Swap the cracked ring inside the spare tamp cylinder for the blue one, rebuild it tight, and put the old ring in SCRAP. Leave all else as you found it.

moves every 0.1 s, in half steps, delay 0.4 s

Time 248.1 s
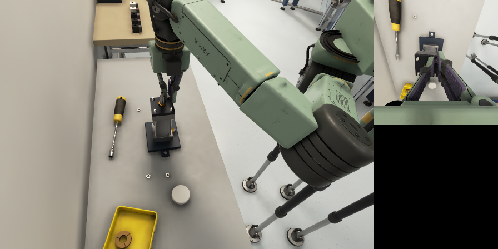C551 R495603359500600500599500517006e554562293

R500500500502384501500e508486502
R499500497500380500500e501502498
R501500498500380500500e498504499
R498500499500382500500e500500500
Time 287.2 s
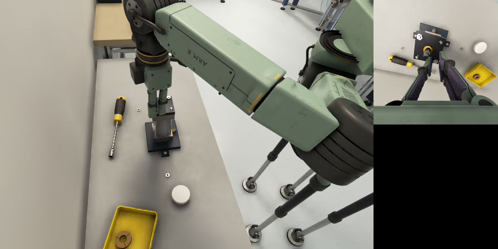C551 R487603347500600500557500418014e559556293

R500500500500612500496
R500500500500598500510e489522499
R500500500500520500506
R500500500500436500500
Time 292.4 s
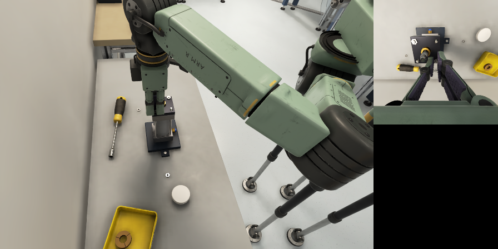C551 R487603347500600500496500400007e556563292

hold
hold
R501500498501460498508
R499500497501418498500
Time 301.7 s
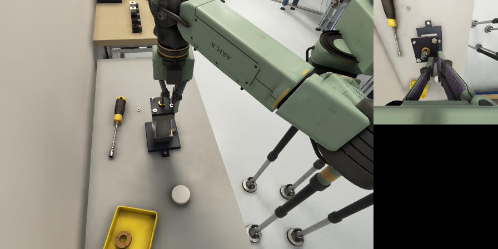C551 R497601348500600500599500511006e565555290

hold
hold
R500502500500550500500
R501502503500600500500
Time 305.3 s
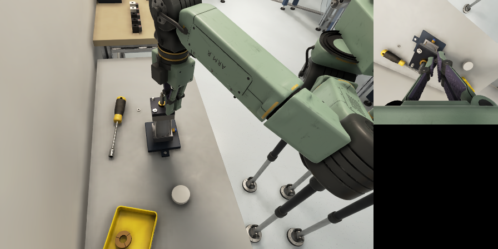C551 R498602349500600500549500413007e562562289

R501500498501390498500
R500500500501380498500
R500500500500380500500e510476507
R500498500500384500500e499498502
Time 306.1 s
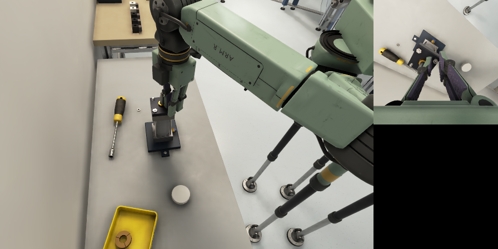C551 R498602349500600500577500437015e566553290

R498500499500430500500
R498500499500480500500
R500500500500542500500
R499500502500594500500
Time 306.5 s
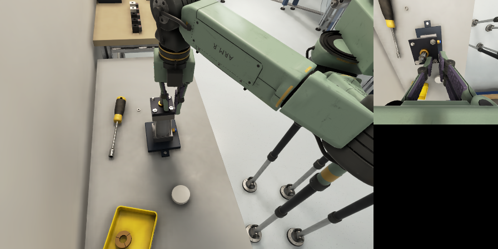C551 R498602349500600500595500530015e566554290

R501500503500616500497
R501500503500618500500e487528495
R501500503500622500500e495516497
R502500501501620498500e498504499
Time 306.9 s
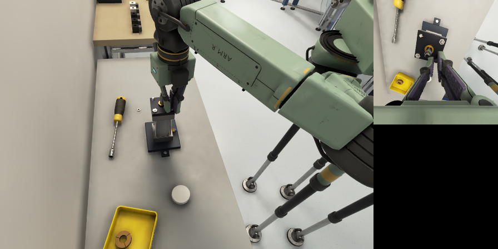C551 R497602348500600500596500527007e564558289

R504500502501620498500e498504499
R504500502500620500500e504494500
R504500500500618500500e501504498
R503500499500602500509e504494500
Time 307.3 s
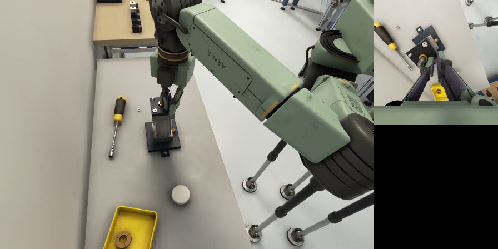C551 R497602349500600500582500442007e562562289

R503500499500520500500e516468504
R502500496500432500500
R501500498501390498500
R500500500501384498500e508478507
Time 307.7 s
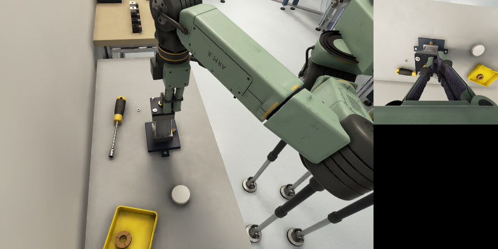C551 R498602349500600500507500400006e562562289

R500500500500380500500e501494503
R499500502500382500500e500498500
R499500502500380500500e497502501
R498500499500382500500e501496503
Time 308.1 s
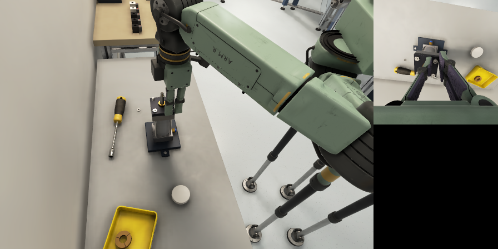C551 R498603348500600500542500409016e566555290

R498500499500382500500e500502500
R498498499500390500491
R498500499500428500500
R498500499500474500500
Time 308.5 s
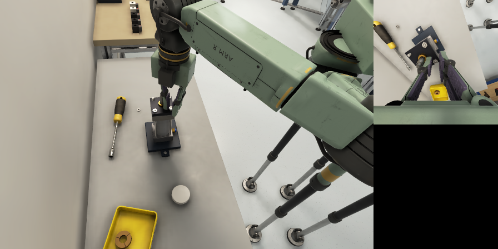C551 R498603349500600500599500487015e566553290

R498500499502494501500
hold
R499500502500500500500
hold
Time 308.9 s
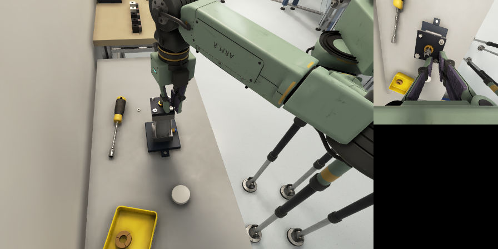C551 R498602348500600500588500548011e567551291

hold
hold
R499500502500550500500
R501500503500600500500
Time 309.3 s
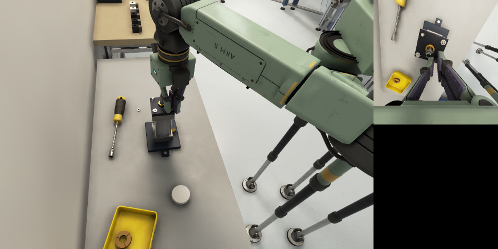C551 R497603348500600500586500551007e567551291

R501500503500616500500
R501500503500620500500
R501500503500620500500e489526494
R504500502500620500500e495514497
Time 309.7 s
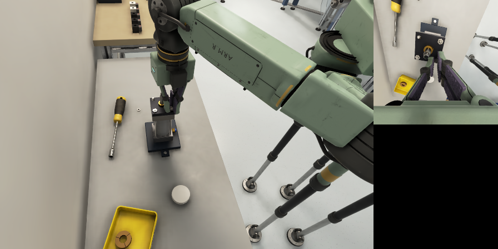C551 R497603348500600500599500517007e565556290

R504500502500618500500e503498499
R504500502501618498500e501502498
R503500499500620500500e503498499
R503500499500602500508e501504498
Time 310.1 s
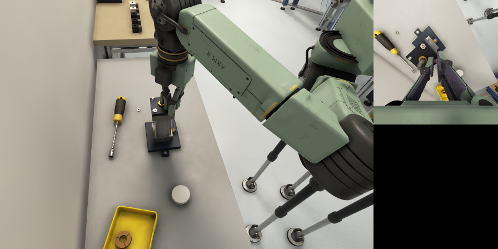C551 R497603349500600500574500433007e562562289

R503500499500520500500
R501500498501434498500
R501498498501388498500
R500498500500382500500
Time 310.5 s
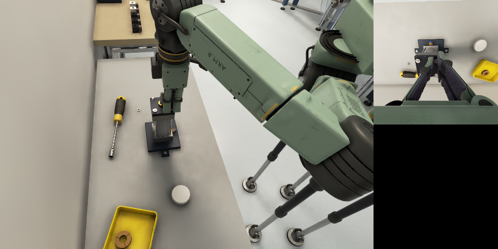C551 R498603349499600500500500400008e562562288

R500500500500384500500e510474507
R500502500501382498500e504488505
R500500500501384498500e500498500
R500498500500384500500e498504499
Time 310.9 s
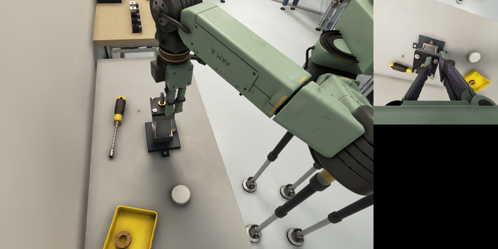C551 R498602349500600500562500421015e566555290

R497500501500382500500e502496501
R497502501500388500492e496506498
R498500499500428500500
R498500499500482500500e495512497
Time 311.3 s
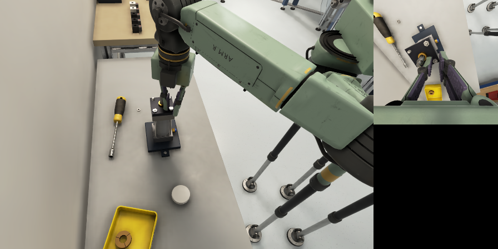C551 R498602349500600500600500497015e566554290

R498500499500544500500
R499500502500594500500
R501500503500614500500
R501500503500620500497e493518496
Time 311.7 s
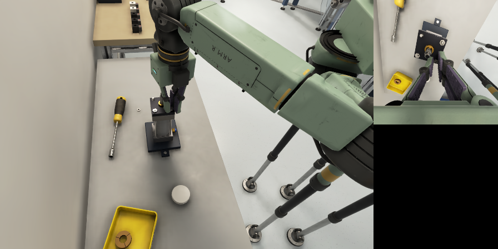C551 R497603348500600500588500548008e565555290

R501500503500620500500e501502498
R502500501500620500500e504494500
R504500502500618500500e498506499
R504500502500616500500e501502498
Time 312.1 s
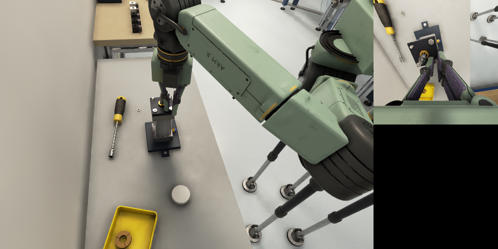C551 R497603348500600500599500484007e562562289

R503500499500620500500e503498499
R503500499500604500509e504494500
R503500499500518500500
R502500496501430498500e519460508
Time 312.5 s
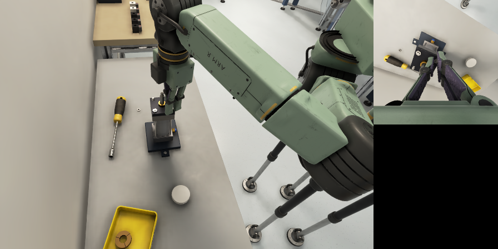C551 R498603349500600500539500408006e562562289

R501498498501390498500
R500498500500382500500e514466508
R499500502500380500500e503488504
R500500500500380500500e498504499
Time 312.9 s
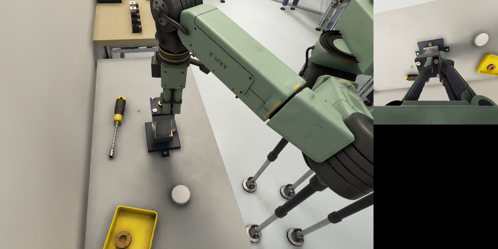C551 R498603348500600500521500402016e564558289

R500500500500384500500e498506499
R499500502500384500500e500500500
R497500501500384500500e498502499
R496500498500390500491e500498500
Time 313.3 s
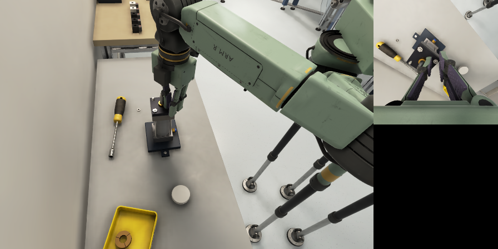C551 R498603349500600500584500446016e566554290

R498500499500430500500
R498500499500478500500
R500500500500542500500
R499500502500594500500
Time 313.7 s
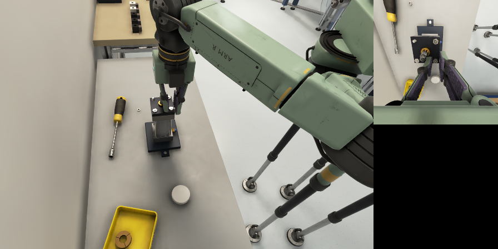C551 R498603349500600500592500538014e566554290

R501500503500616500500
R501500503502620501500e483540493
R501500503500620500500e495514497
R502500501500618500500e498506499
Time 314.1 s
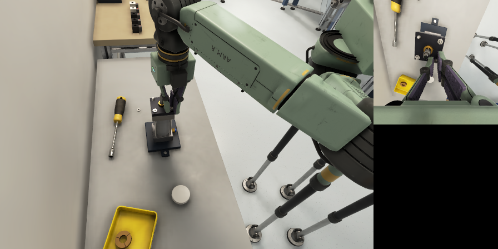C551 R497603348500600499599500517007e564557290

R504500502500618500500e500502500
R504500502500620500500e502496501
R504500500500618500500e500500500
R503500499500602500508
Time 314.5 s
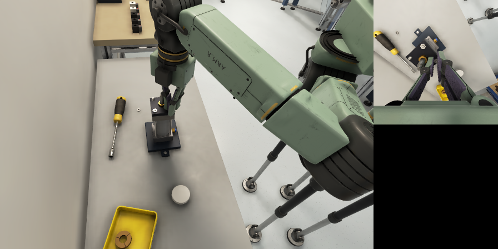C551 R497603349500600500582500443007e562562289

R503500499501522498500
R502500496501432498500e513470505
R501500498498390499500
R500498500500384500500
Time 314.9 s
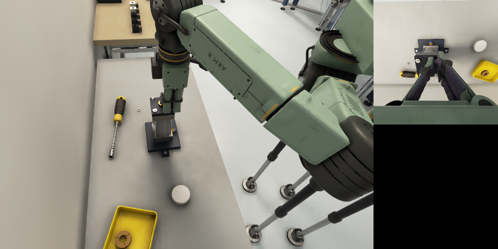C551 R498603349499600500500500400007e562564288

R500500500500382500500e517466507
R500500500500380500500e509480505
R499500502500380500500e500498500
R500500500500382500500e502498501
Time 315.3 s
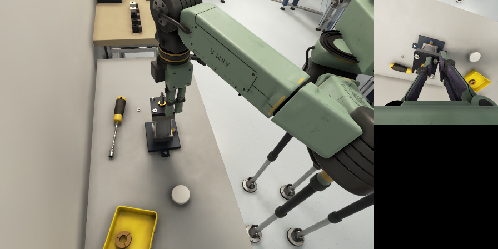C551 R498603349500600500561500421015e565556290

R498500499502382501500e500502500
R498500499500392500492e496506498
R498500499501428498500
R496500498500472500500
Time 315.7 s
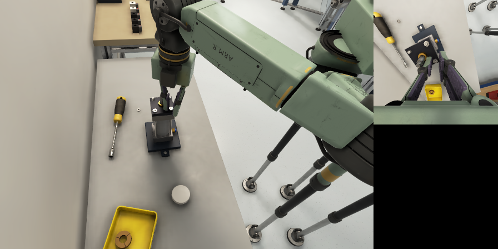C551 R498603349500600500600500499015e566553291

hold
hold
hold
hold
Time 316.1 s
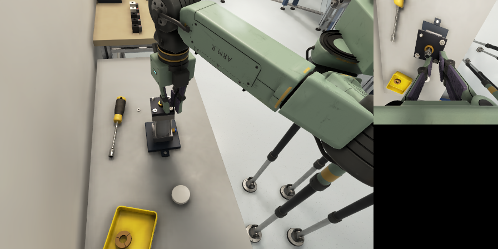C551 R497603348500600500587500550015e566553290

hold
R499500502500500500497
hold
hold
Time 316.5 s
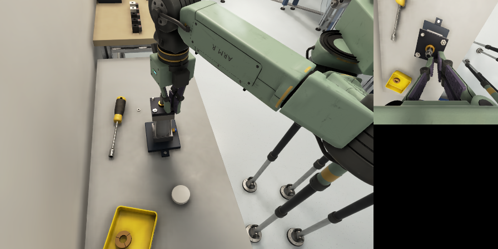C551 R497603348500600500586500550007e566553291

R499500502502550501500
R501500503502600501500
R501500503500618500500
R501500503500620500500e484532496
R501500503500622500500e495514497
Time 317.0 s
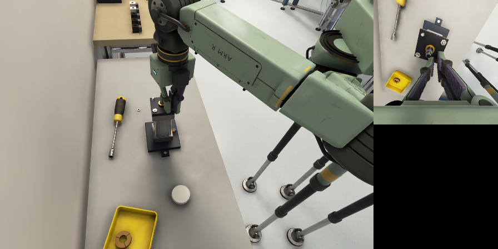C551 R497603348500600500588500547007e565555290

R504500502500622500500e500502500
R504500502500618500500e498506499
R504500502500616500500e503496499
R504500500500616500500e501502498
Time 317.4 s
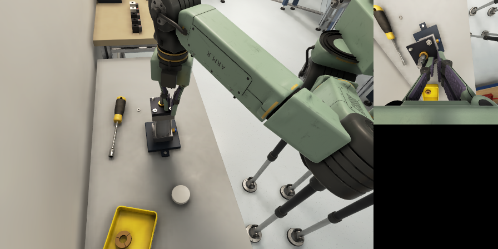C551 R497603348500600500596500473006e562562289

R503500499500600500509e504492502
R503500499500522500500e516470504
R502500496500432500500
R502500496501390498500
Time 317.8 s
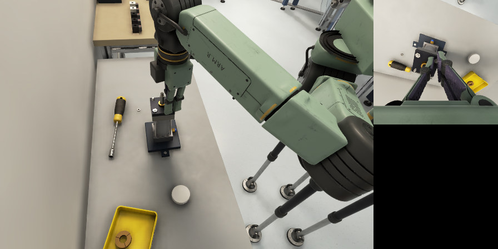C551 R498603349500600500529500404006e562562288

R500500500501380498500e508476507
R499498502500380500500e501492503
R499500502500380500500e501496503
R500500500500382500500e500502500
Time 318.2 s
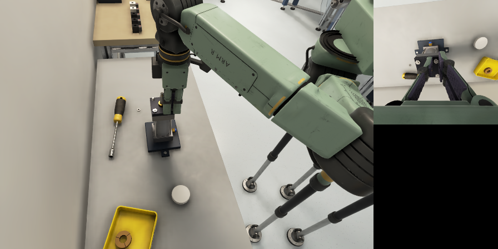C551 R498603348500600500531500405016e566555290

R500500500501382498500e503498499
R500500500501384498500e498502499
R498500499500388500492
R496500498500428500500e504488505
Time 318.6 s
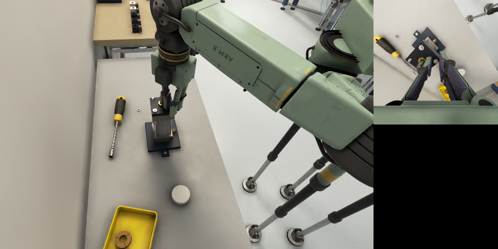C551 R498603349500600500594500466016e566554290

R496500498500482500500
R497500501500544500500
R501500503499594502500
R501500503499616502497
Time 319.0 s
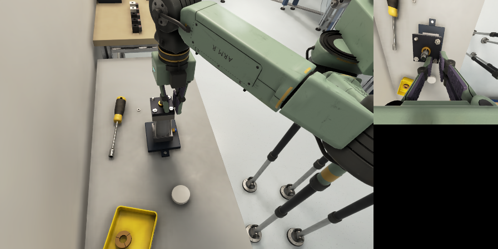C551 R498603348500600500589500545015e567552291

R501500503500620500500
R501500503501618498500e491522495
R502500501500620500500e499506497
R504500502500620500500e504492500
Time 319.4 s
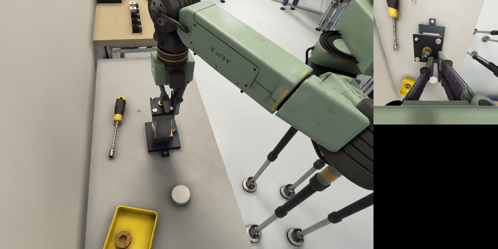C551 R497603348500600500600500506007e563559289

R504500502500620500500e498506499
R504500500500618500500e500502500
R503500499500602500509e501502498
R503500499500520500500
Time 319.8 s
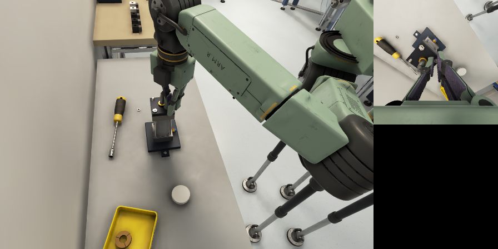C551 R498603349500600500567500426007e562562289

R502500496501432498500
R501500498501390498500
R500500500500380500500
R499500502500380500500e511472508
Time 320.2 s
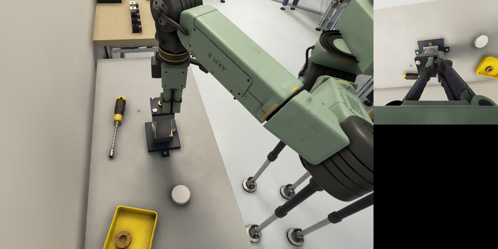C551 R498603349499600500497500400009e563562288

R500500500500382500500e504488505
R500500500501384498500e500498500
R500498500501382498500e498502499
R499500502500382500500e502498501
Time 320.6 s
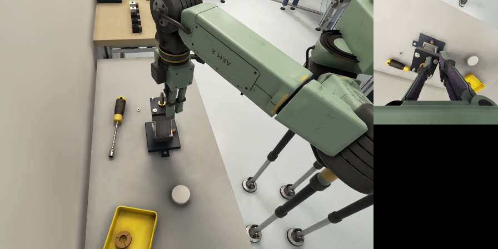C551 R498603348500600500570500429016e566554290

R497500501500392500491e496506500
R498500499500430500500e495512497
R496500498500482500500
R498500499500544500500
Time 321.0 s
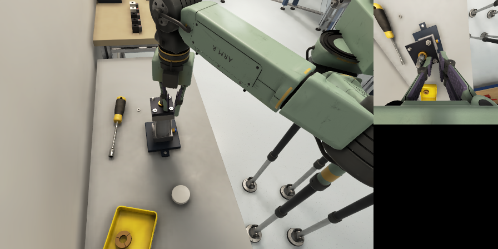C551 R498603349500600500600500510016e566554290

R499500502500594500500
R501500503500614500500
R501500503502616501500e493518496
R501500503502620501500e499506497
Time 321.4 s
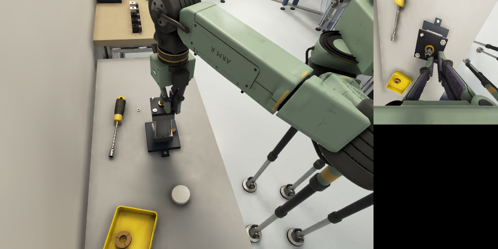C551 R497603348500600500588500548008e565555290

R504500502500620500500e503496499
R504500502500620500500e498506499
R504500502500620500500e503500499
R504500500500620500500e504494500
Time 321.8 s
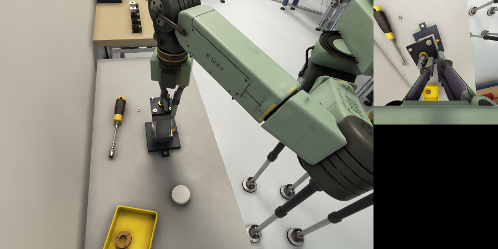C551 R497603349500600500593500462007e562562289

R503500499500602500508e506488501
R503500499500520500500
R502500496500432500500
R501500498500388500500
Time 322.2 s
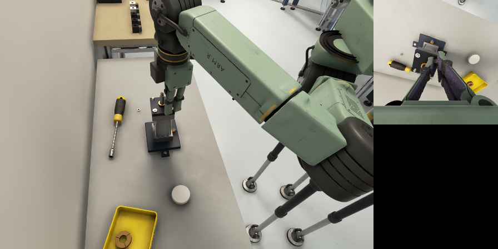C551 R498603349500600500538500408007e562563289

R500498500501382498500e513466509
R500500500501382498500e504484505
R500500500500384500500e498502499
R500500500500384500500e498504499
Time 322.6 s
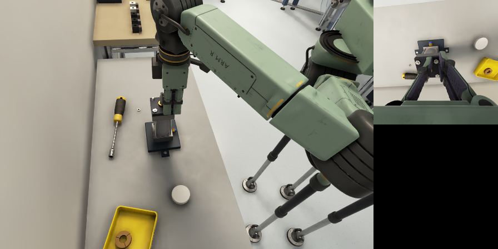C551 R498603348499600500532500405015e566556290

R499500502500384500500e499500502
R497500501500380500500e498504499
R497500501500390500492e500498500
R498500499500430500500
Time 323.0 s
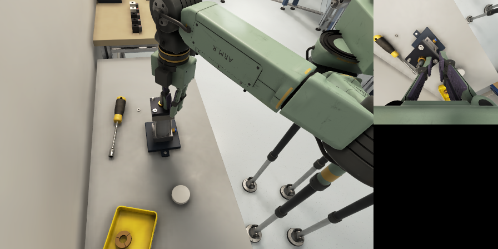C551 R498603348500600500590500456015e566554290

R498500499500472500500
hold
hold
R499500502500552500500
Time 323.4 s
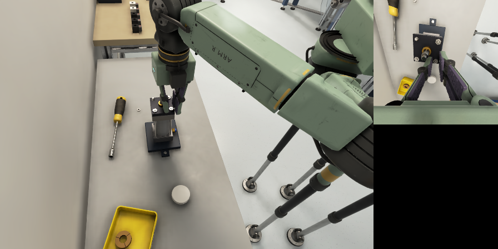C551 R498603349500600500589500545012e566553291

R499500502500600500497
R501500503502620501500
R501500503502622501500e483540493
R501500503500622500500e495514497
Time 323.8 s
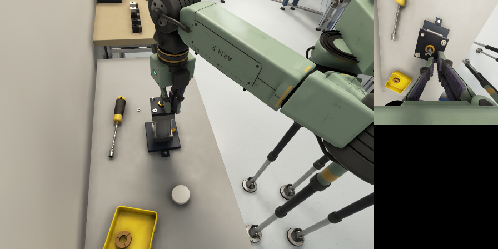C551 R497603348500600500588500547007e565555290

R504500502500620500500e498506499
R504500502500618500500e500502500
R504500502500620500500e502494501
R504500500500618500500e500500500
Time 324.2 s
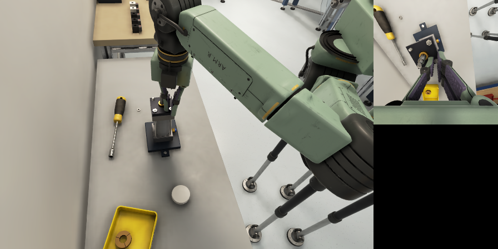C551 R497603349500600500592500462007e562562289

R503500499500602500509
R503500499500522500500
R501500498500432500500
R501498498501390498500e520452509
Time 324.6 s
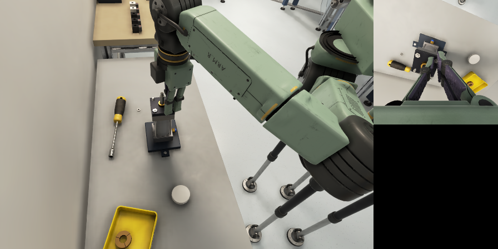C551 R498603349500600500529500404006e562562288

R501500498501384498500
R500500500500384500500e516464509
R499500502500380500500e506482506
R500500500500384500500e500500500
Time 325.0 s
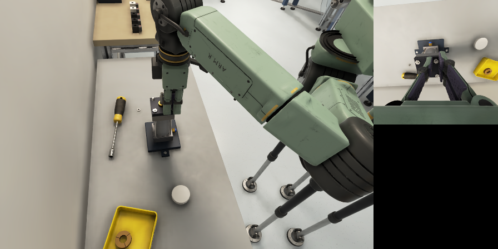C551 R498603349500600500533500406016e564558289

R500500500500384500500e499506497
R500500500500382500500e496506498
R497500501501390498491e498502499
R496500500500430500500
